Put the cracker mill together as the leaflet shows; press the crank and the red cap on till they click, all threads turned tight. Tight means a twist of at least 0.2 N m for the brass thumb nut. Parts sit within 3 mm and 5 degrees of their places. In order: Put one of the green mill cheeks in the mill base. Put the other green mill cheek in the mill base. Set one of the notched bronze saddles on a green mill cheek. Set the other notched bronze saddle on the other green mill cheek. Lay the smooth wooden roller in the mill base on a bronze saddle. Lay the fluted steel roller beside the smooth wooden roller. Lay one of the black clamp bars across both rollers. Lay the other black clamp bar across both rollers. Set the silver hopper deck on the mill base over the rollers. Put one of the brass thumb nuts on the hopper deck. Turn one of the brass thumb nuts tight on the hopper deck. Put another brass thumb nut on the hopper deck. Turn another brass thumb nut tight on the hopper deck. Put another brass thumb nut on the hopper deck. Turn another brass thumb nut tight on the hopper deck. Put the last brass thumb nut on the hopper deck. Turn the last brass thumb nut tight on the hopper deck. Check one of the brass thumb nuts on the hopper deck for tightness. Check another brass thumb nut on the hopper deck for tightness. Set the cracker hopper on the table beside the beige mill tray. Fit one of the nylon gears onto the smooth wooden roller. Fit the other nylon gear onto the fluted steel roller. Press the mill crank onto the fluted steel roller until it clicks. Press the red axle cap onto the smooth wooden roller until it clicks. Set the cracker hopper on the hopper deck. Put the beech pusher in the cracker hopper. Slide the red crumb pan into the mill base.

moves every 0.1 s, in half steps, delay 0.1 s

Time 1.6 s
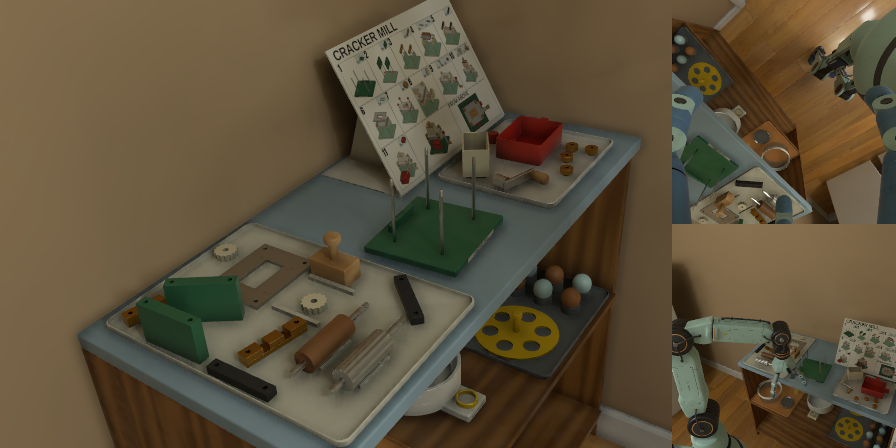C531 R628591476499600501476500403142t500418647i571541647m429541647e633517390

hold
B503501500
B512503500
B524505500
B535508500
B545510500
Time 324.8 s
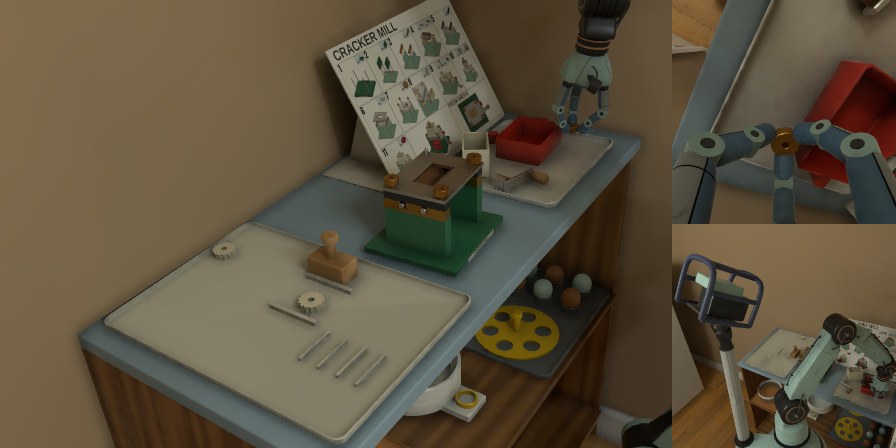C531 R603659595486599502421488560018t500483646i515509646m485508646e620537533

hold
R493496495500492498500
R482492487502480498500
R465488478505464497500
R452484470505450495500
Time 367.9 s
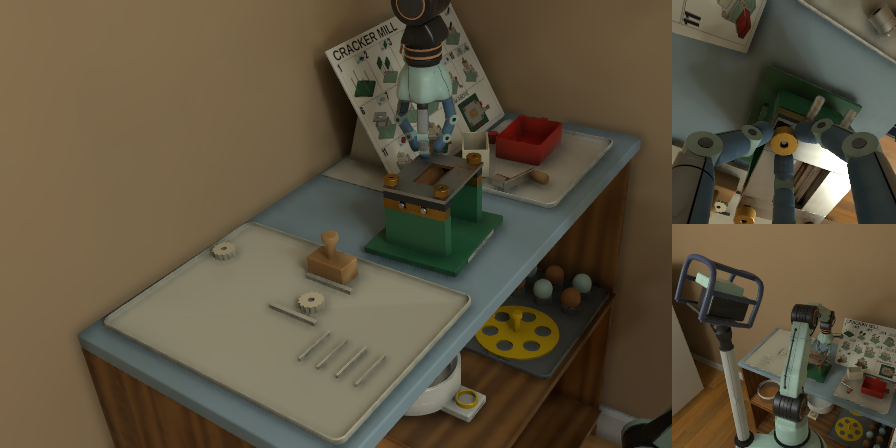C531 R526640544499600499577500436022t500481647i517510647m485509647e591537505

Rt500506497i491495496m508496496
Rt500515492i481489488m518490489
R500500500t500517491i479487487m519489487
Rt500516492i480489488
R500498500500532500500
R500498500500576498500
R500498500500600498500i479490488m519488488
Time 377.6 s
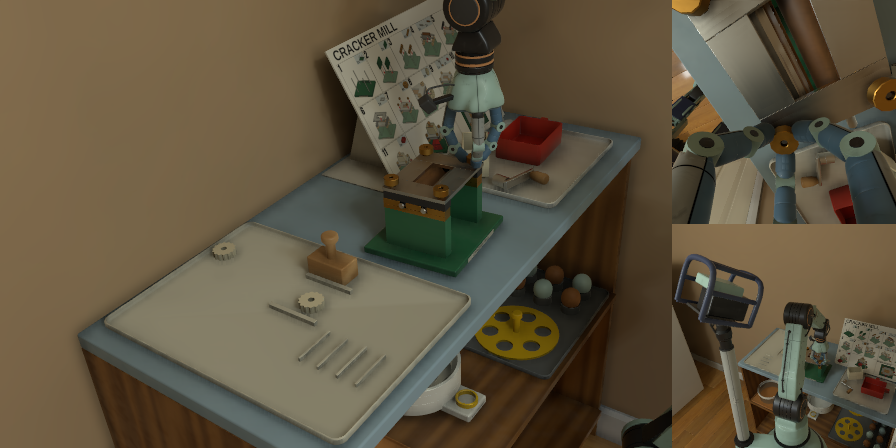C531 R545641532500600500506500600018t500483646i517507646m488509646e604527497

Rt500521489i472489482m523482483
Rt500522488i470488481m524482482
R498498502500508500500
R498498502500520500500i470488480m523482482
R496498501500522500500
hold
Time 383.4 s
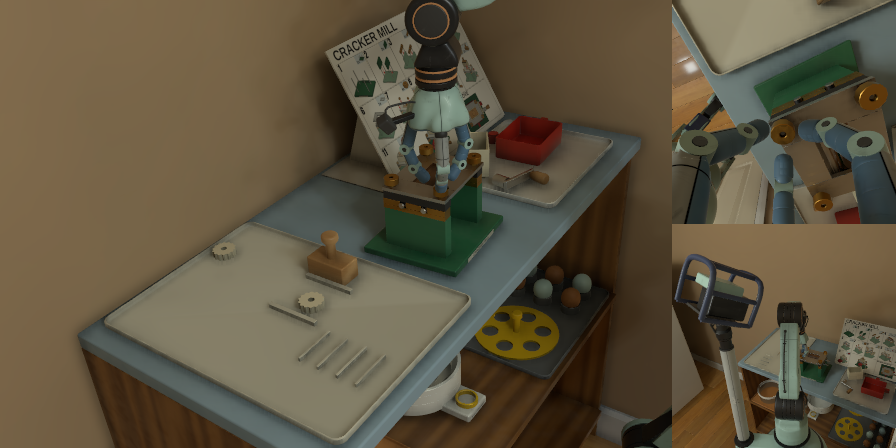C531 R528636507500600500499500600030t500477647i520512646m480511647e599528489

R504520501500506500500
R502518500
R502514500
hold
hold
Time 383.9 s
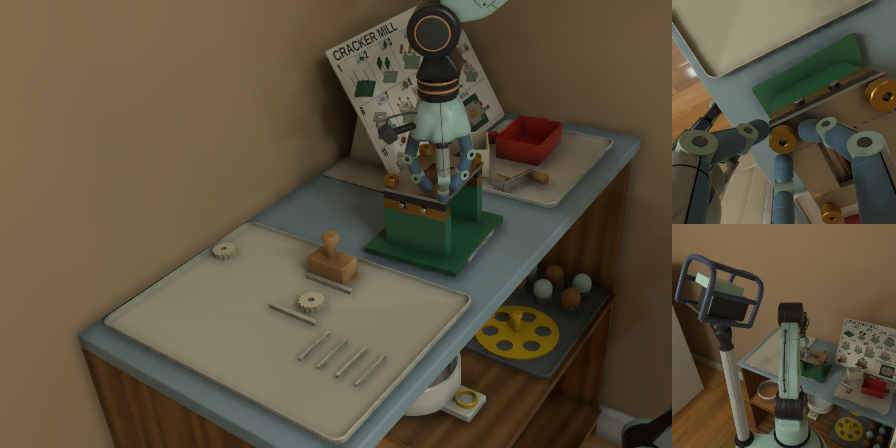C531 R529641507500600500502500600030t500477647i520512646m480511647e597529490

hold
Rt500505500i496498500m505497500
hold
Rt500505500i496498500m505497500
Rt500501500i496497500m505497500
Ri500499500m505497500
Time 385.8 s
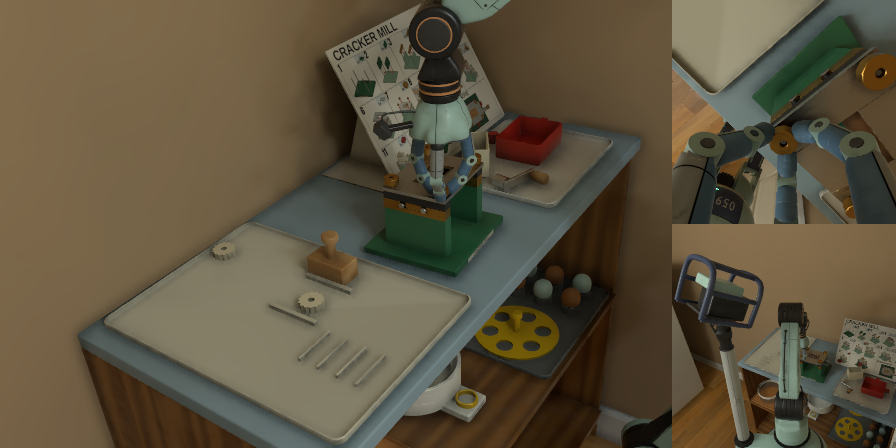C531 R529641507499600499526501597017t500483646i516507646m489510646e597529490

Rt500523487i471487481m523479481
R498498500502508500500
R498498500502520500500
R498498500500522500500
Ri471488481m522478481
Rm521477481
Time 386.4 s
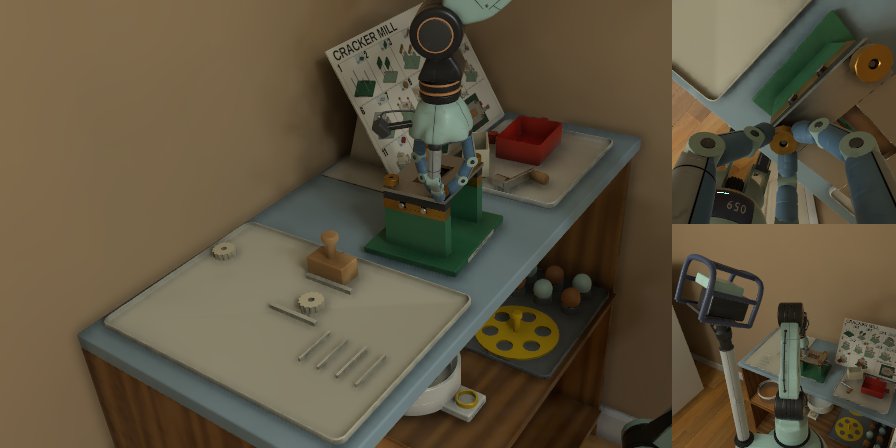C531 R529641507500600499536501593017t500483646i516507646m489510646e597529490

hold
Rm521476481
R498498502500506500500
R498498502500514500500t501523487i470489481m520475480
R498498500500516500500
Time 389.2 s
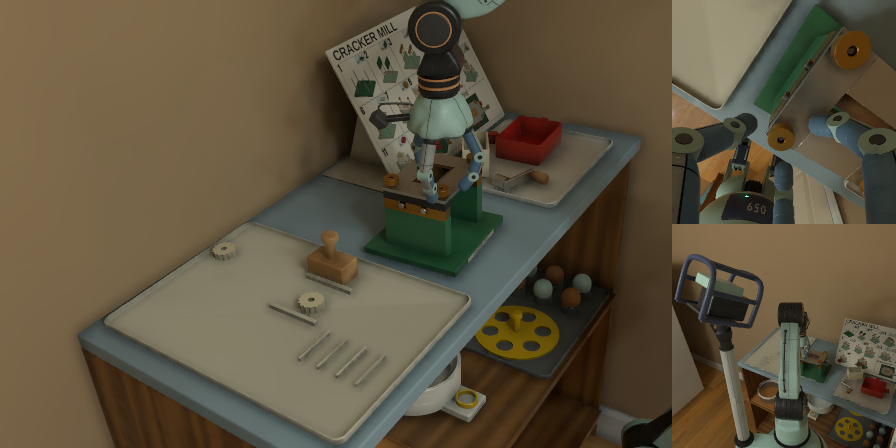C531 R529638509499600500545500589068t500456647i536521647m464521647e599528490

R518474560500456500500
R521474581500442500500i502502500
R525480593500434500500
R528486600500428500500
R530492600500424498500
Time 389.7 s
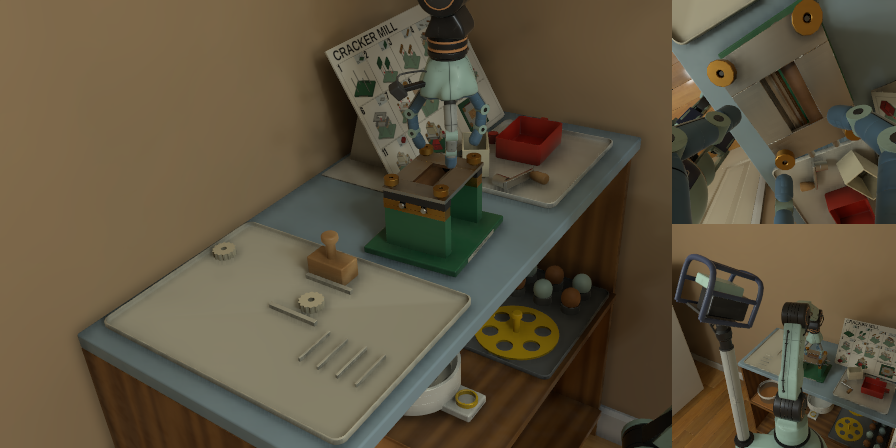C531 R536632531499600499491501600082t500451647i543525647m458525646e602527496

R529496604502422500500
R529502604502424500500
R529508604502422500500
R528518602502422500500
R528528602502424498500
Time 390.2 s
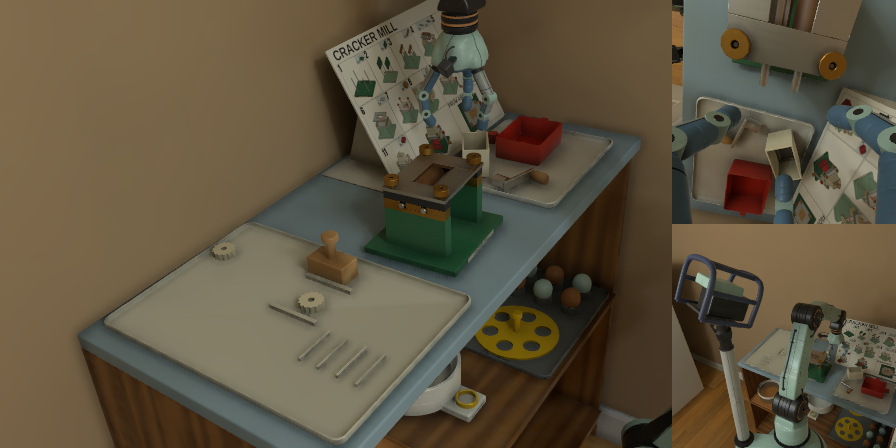C531 R544633560499600499426500568082t500451647i543525647m458525646e601532508

R526544598502428498500
R526556589500434500500
R521556570500448500500
R513550553502460500500
R509538532502474500500
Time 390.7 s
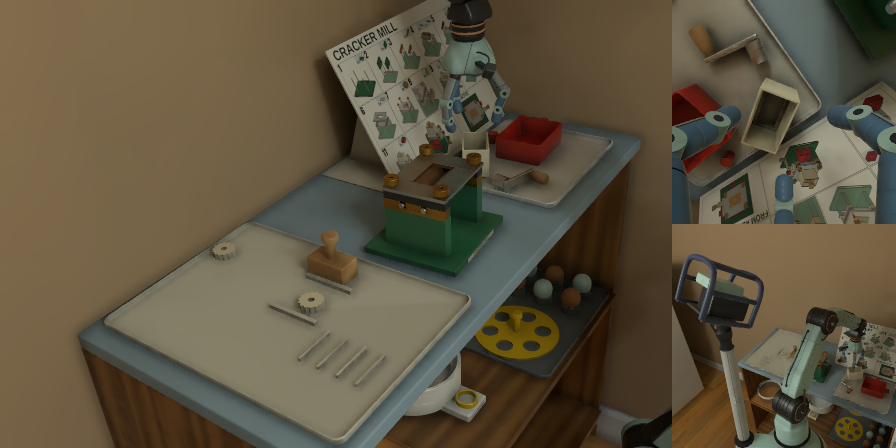C531 R550646582500600499402500519082t500451647i543525647m458525646e597542523

R506524515502486500500
R501512504
hold
hold
hold
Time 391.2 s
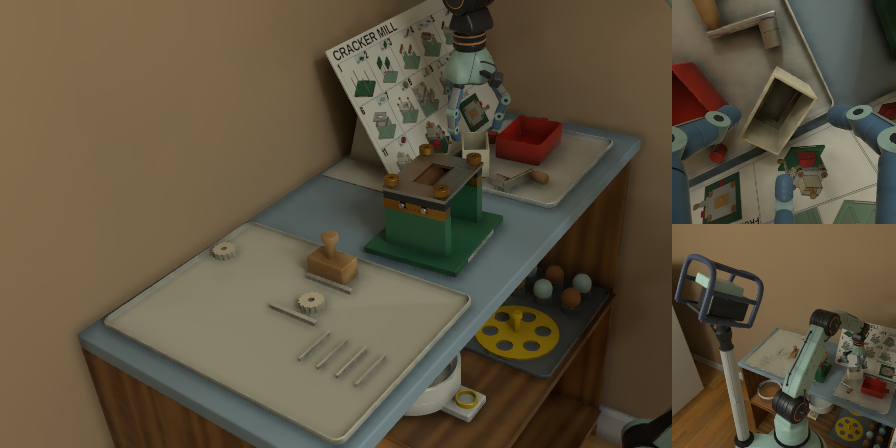C531 R550650584500600500401500513082t500451647i543525647m458525646e596544525

R500504500
R498512500
R498520498
R498526498
R500528500
R500528500
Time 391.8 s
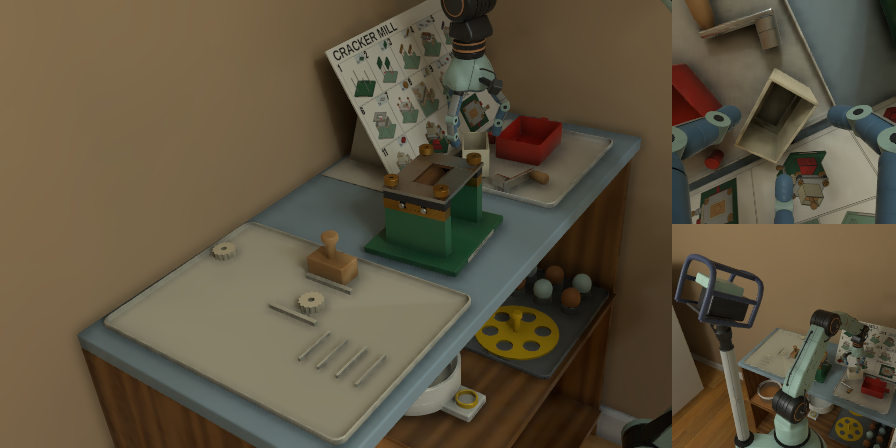C531 R550655583500600500401500513082t500451647i543525647m458525646e594546527

R500524500
R500520500
R500514500
R500510500
hold
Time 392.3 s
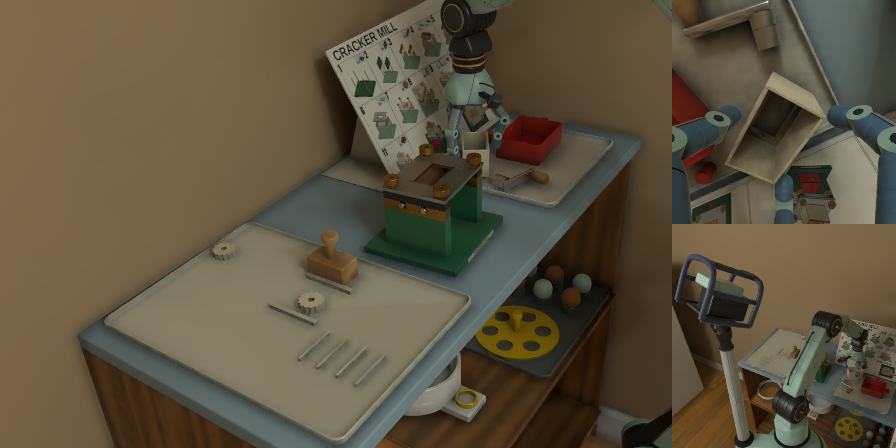C531 R550660583500600500401500513082t500451647i543525647m458525646e593548528

hold
hold
Rt500505500i496497500m504497500
hold
Rt500505500i496497500m504497500
Rt500505500i496498500m504498500
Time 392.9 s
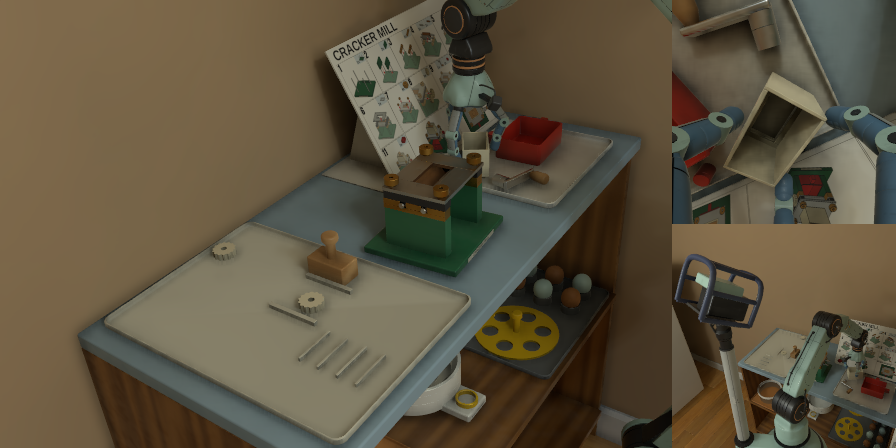C531 R550660583500600500401500513075t500455647i540523647m461522646e593548528

Rt500505500i495498500m504498500
Rt500505500i495498500m504498500
Rt500500499i496497500m499500500
Ri496496500m499500500
Ri496496500
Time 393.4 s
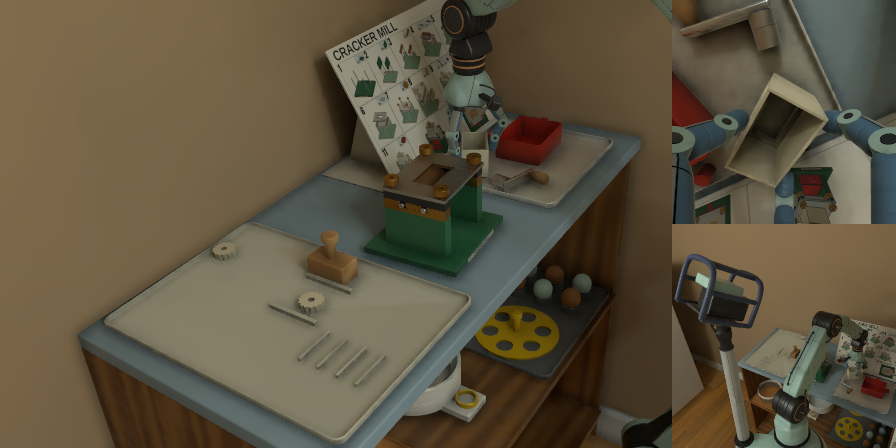C531 R550660583500600500401500513068t500457647i534521647m463522647e593548528

Rt500503500i498498499m503498500
Rt500508499i494496498m509495498
Rt500513498i489493496m514492497
Rt500513497i488491496m512492497
Rt500515497i488490497m508492498
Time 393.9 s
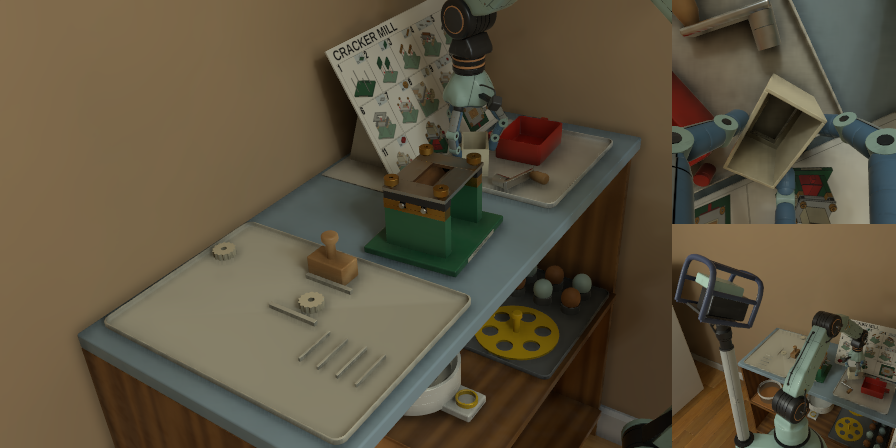C531 R550661583500600500401500513058t500458646i528519645m471520645e593548528

Ri493490498m505491498
Rt500514497m505491498
Ri495489497m504490498
R500498500
R500494500i491491496m509492497
R500486500
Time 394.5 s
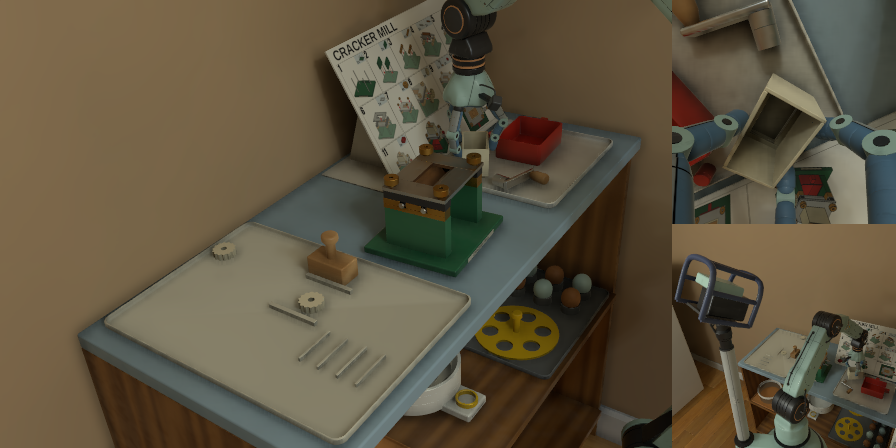C531 R550660583500600500401500513057t500458647i527519645m471519645e593548528

R500474500
R500466500i493490497m506493498
R500462500
R500464500
R500472500
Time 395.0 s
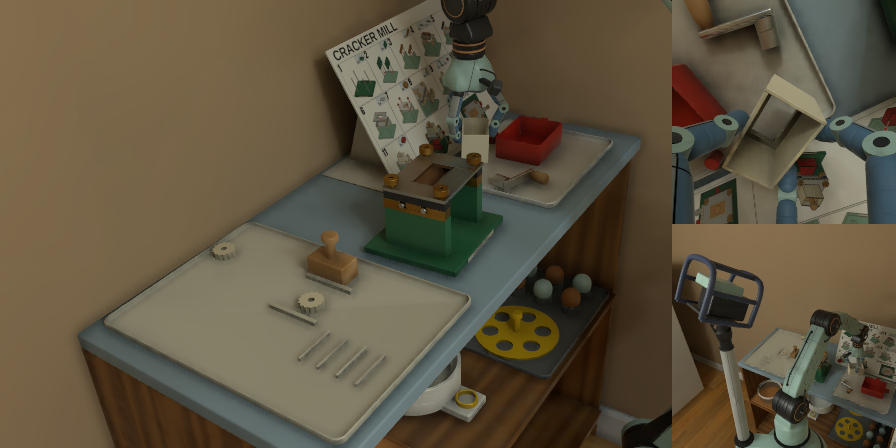C531 R550652583500600500401500513054t500458647i526520645m474519645e595545526

R500484500
Ri494489497m504492498
hold
hold
R500486500
R500466500
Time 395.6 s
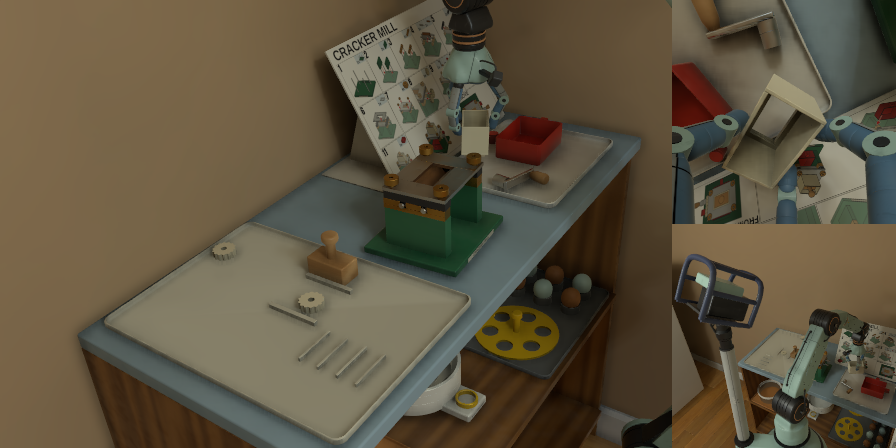C531 R550649583500600500401500513054t500458647i526520645m474519645e596543524

R500440500i494488497m503492498
R498420498
R494410487500502500500
R489414472500504498500
R478436448500506498500
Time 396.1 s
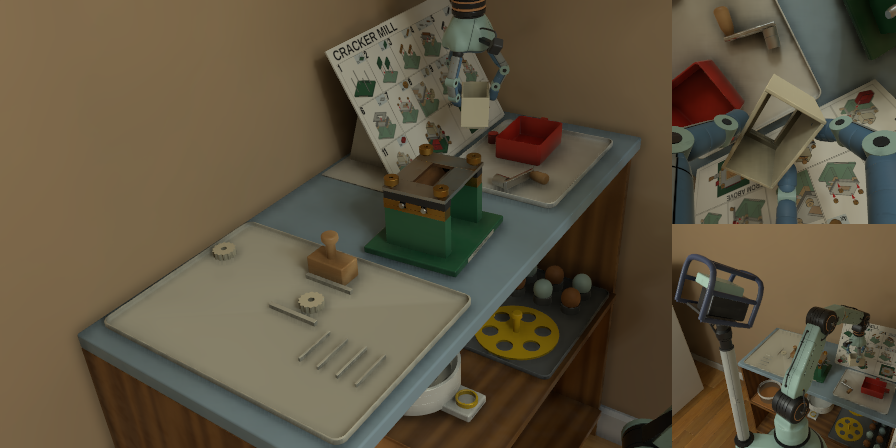C531 R549630581500600500401500514054t500458647i526519645m474519645e601536518

R468458426500510500500
R459478404498514500500i495488498m502491499
R453492391498514498500
R452500387498514498500
R452500387498516500500
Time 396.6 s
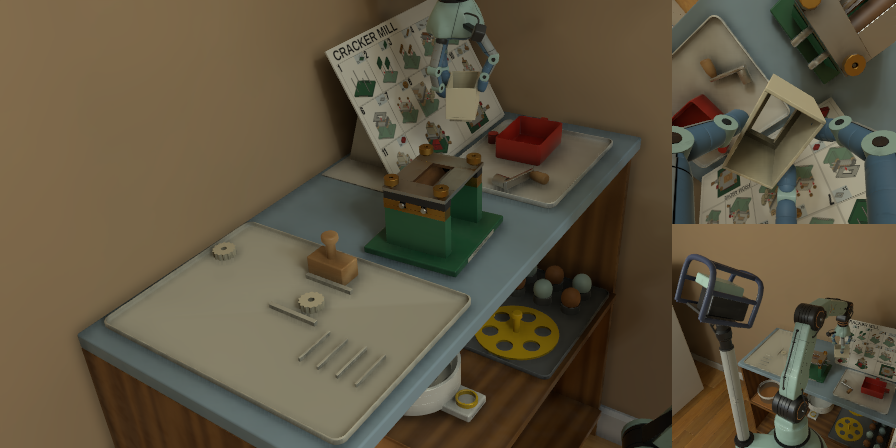C531 R539622557501600500403501524055t500458647i526519646m474518645e601530504

R452500385498516500500
R454500385498516500500
R454500387498516500500i496487497m502492498
R452500387498514500500
R452500387498514500500
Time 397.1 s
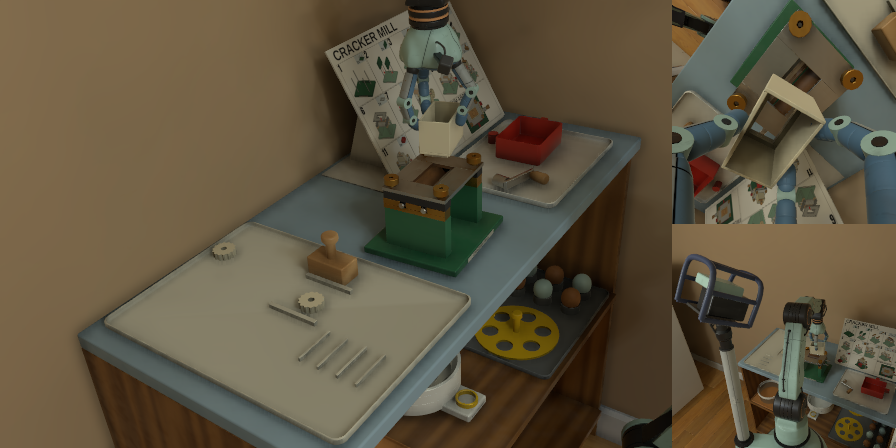C531 R526622525502600500408502539055t500458647i526519646m474518645e599529494

R452500388498516500500
R450500384498516500500
R454502387498514500500
R457510395500514500500
R461524406500512500500
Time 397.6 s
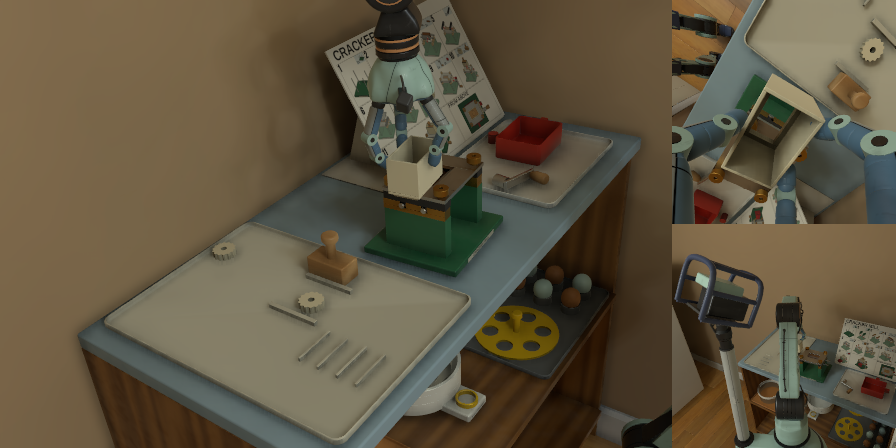C531 R513622494503600499415503552055t500457647i526518646m474518645e591532485

R471548430498510500500m500492499
R480572452
R490592476498502500500
R497604491
R500594498
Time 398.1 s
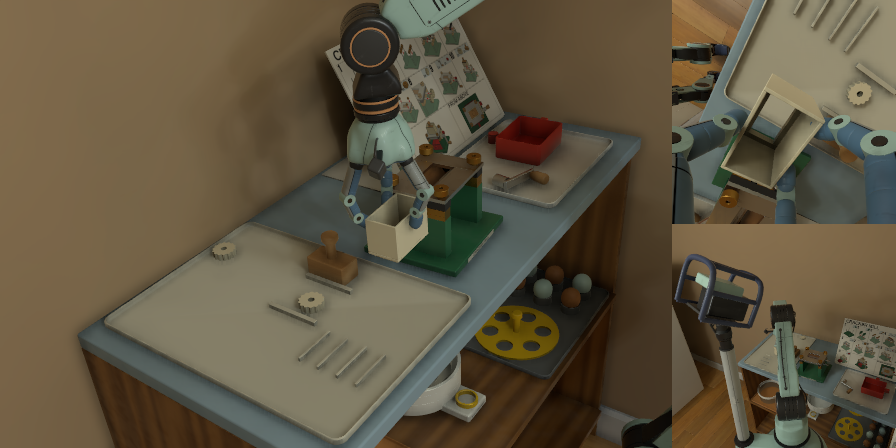C531 R507640479504600499418504558055t500457647i526518646m474518645e580540481

R502574500
R502548502500500502500
R500528502
R500512500
hold
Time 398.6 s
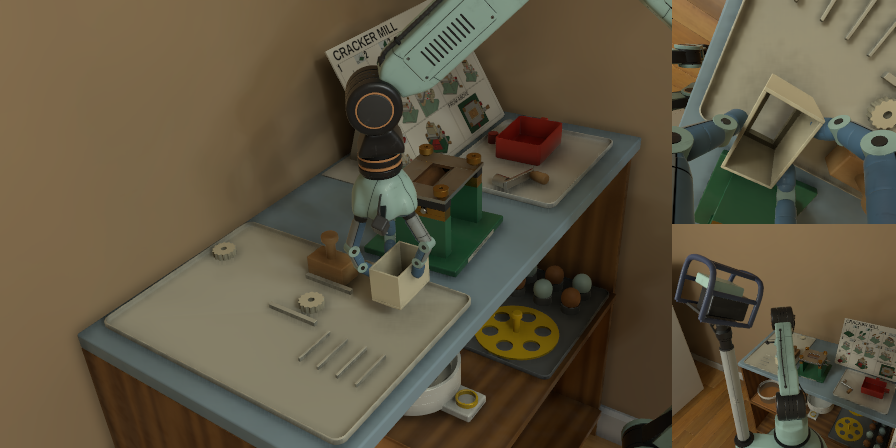C531 R507656480503600498418504558055t500457647i526518646m474518645e576544481

hold
hold
R500504500
R500508500m499492499
R500510500
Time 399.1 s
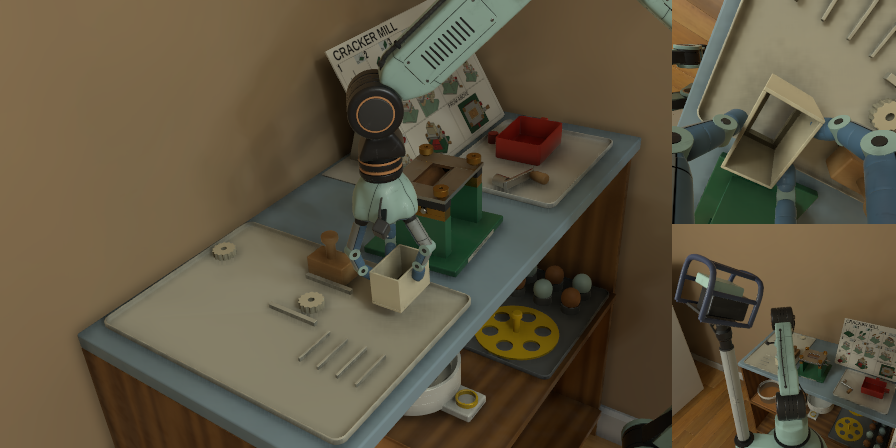C531 R507657479503600498418504558055t500457647i526518646m474518645e576545481

R500512500
R500512500
R500510500
R500510500
R500512500
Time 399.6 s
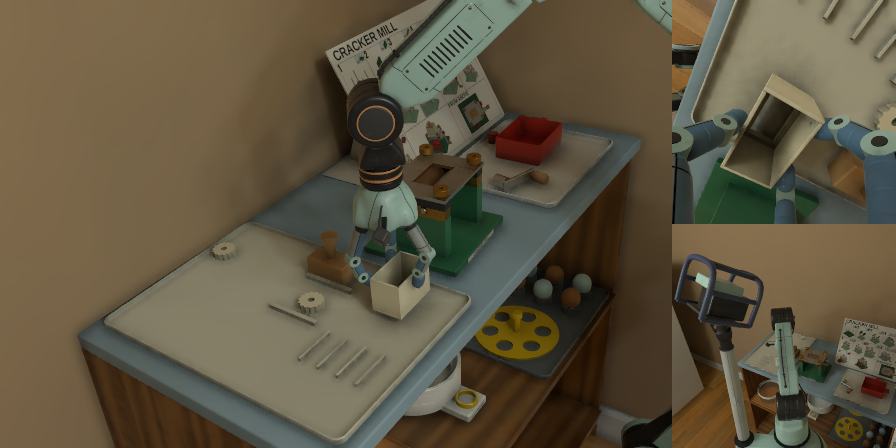C531 R507660479503600498418504558055t500457647i526518646m473517645e574546481

R500512500
R500510500
R500498500
hold
R500500500
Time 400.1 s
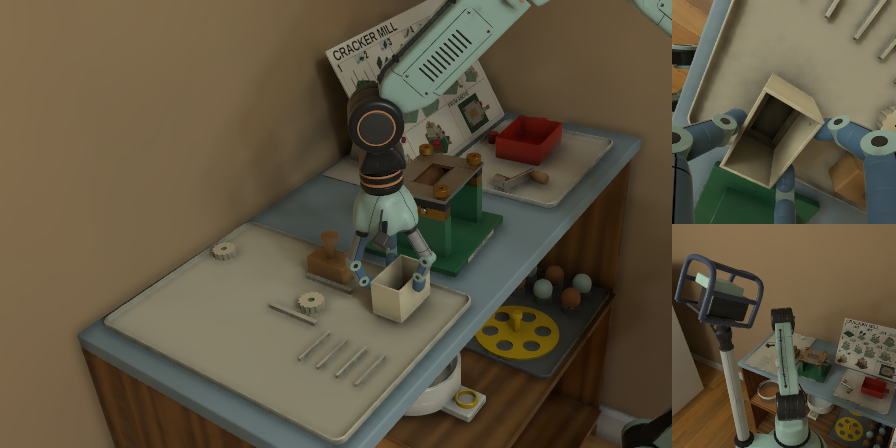C531 R507661479503600498418504558055t500457647i526518645m473517645e574546481

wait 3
Rt500512498i497492499m500496500
Rt500504500i499497500m500498500
Rt500499500i501500500m499500500
Rt500497500i503501500m497501500
Rt500496500i505502500m495502500
Rt500493500i515506501m486507501
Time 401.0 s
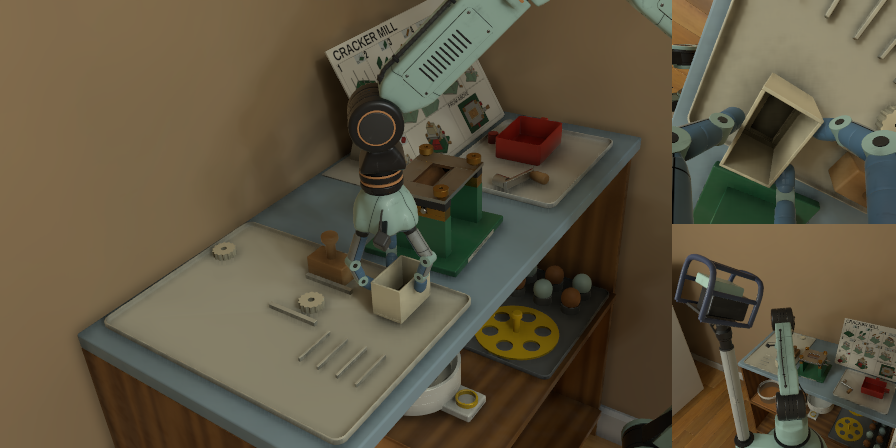C531 R507661479503600498418503558060t500454647i527519646m471518645e574546481

Ri513505501m489506501
Rt500500499m492504501
Rt500504499i504501500
Rt500504500
hold
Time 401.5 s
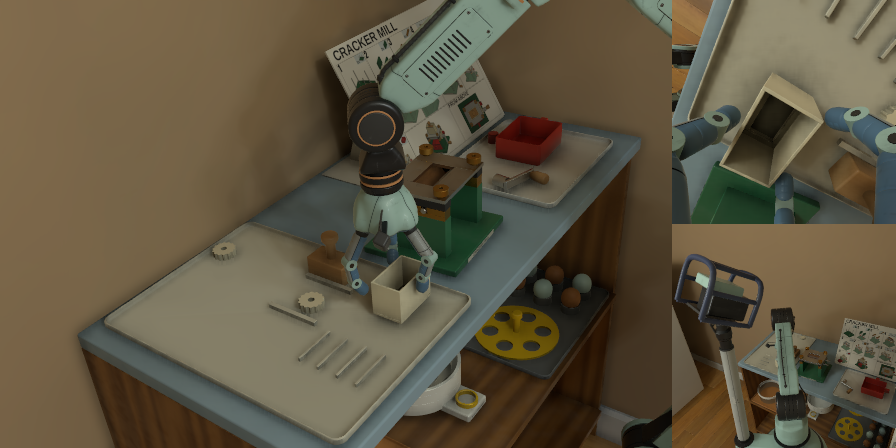C531 R507661479503600498418504558079t500451646i541524647m459524647e574546481

hold
R500494502
R500486502
R498476500
R496468499500496500500
R489468502500486500500
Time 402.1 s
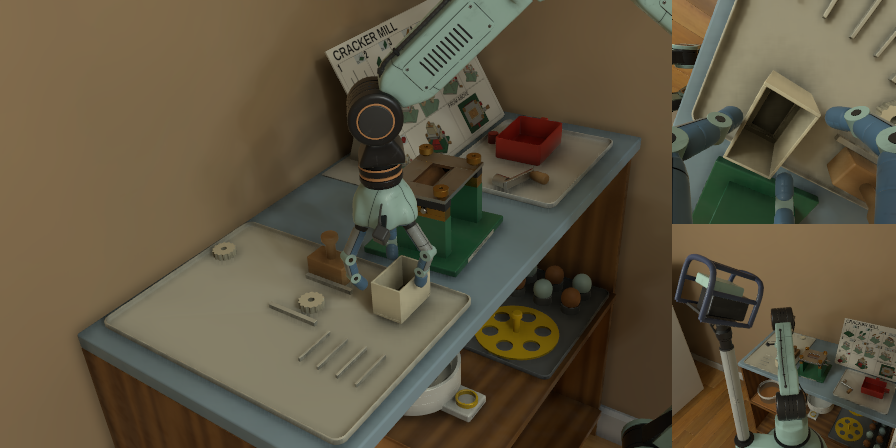C531 R507657480503600498418503557079t500452647i541524647m459524647e576545481

R481472503500474502500
R473484504498458502500
R463494504498444502500
R457504505500434500500
R453510504500428502500
